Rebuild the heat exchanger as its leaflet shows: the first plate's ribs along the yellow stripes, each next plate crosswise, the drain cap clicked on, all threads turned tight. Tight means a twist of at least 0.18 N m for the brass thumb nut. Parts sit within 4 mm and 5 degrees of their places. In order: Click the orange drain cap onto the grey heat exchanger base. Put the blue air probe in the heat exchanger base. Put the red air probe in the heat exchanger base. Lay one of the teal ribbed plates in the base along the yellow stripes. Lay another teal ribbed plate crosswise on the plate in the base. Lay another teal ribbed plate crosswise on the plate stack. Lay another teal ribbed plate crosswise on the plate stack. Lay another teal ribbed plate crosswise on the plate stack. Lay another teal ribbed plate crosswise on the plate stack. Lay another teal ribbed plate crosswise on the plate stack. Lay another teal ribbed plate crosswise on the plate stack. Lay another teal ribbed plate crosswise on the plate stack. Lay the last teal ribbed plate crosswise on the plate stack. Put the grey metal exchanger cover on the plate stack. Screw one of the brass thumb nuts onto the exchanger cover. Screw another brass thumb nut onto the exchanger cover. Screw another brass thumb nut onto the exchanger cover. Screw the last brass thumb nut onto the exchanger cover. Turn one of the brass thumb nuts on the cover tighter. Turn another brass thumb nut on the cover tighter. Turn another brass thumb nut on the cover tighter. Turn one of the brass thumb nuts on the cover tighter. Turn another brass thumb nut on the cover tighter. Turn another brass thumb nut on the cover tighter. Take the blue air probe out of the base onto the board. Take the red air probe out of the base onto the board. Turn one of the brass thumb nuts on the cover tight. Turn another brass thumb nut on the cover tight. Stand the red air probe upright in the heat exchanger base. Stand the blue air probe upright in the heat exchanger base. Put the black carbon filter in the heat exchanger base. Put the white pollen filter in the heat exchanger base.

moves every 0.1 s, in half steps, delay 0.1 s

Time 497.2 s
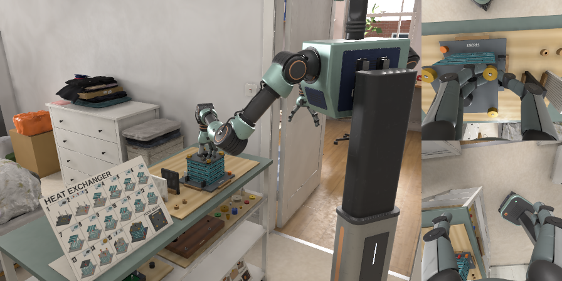C520 R622634690501600499579499439126t500420643i512578644m488579644e650599620 L491652609500600501434501425014t500516644i512483645m488486644e515601533

hold
L502498498500500500500
hold
hold
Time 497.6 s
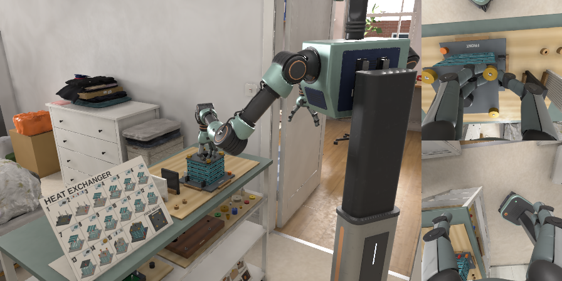C520 R622634690501600499579499439126t500420643i512578644m488579644e650599620 L491652609501600500434501425014t500516644i512483645m488486645e515601533

hold
L502498498500500500500
hold
hold
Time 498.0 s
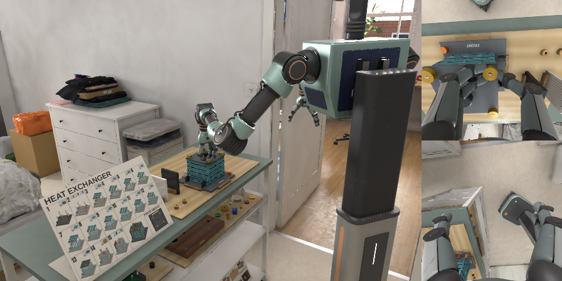C520 R622634690501600499579499439126t500420643i512578644m488579644e650599620 L491652609501600500434501424014t500516644i512483645m488486645e515601534

hold
Lt500482492m500510496
L502500498500504502500t500491497i500508498m500505499
L505502497500506502500t500501500i500500501m500499500
L505504495500506502500t500501500i500498500m500498500
Lt500502500i500497500m500497500
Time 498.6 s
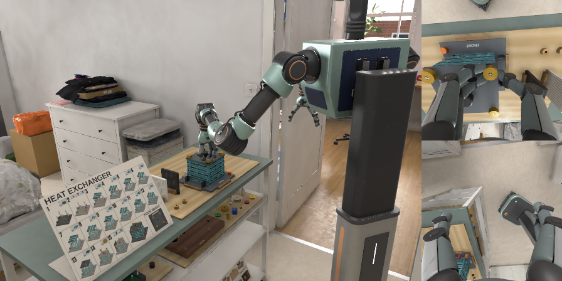C520 R622634690501600499579499439126t500420643i512578644m488579644e650599620 L491652609500600500433500426017t500518645i512483645m488485645e515601534

Lt500503499i500496500m500496500
Li500496501
Li500495501m500495501
Lt500501500
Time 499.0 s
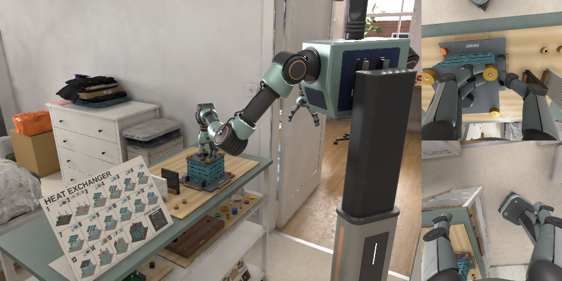C520 R622634690501600499579499439126t500420643i512578644m488579644e650599620 L491652609500600500432500427021t500521644i512481644m488483644e515601533

Li500495501m500495501
Li500495501
L505496497i500495502
L505484497i500495502
L507466504500482500500
L513452515500452500500t500502501i500501501m500499501
